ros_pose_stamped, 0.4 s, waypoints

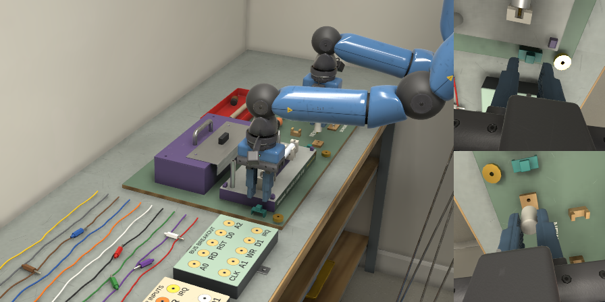R 374 -292 89, 0 0 -100, 87 -49 0, 20. L 580 59 72, 0 0 -100, -87 49 0, 26. Base. Camera 788 1435 873, -9 -89 -45, -100 8 2
right_pose: {position: {x: 0.3742, y: -0.2917, z: 0.0893}, orientation: {x: 0.864, y: 0.504, z: 0.000, w: 0.001}}
right_gripper: {position: 0.0196}
left_pose: {position: {x: 0.5800, y: 0.0591, z: 0.0718}, orientation: {x: 0.503, y: -0.864, z: 0.000, w: 0.001}}
left_gripper: {position: 0.0260}
base: {forward: 0.0000, left: 0.0000, turn_left: 0.000}

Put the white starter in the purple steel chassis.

right_pose: {position: {x: 0.4786, y: -0.1879, z: 0.1294}, orientation: {x: 0.864, y: 0.504, z: 0.000, w: 0.000}}
right_gripper: {position: 0.0130}
left_pose: {position: {x: 0.5797, y: 0.0590, z: 0.0718}, orientation: {x: 0.503, y: -0.864, z: 0.000, w: 0.001}}
base: {forward: 0.0000, left: -0.0001, turn_left: 0.000}
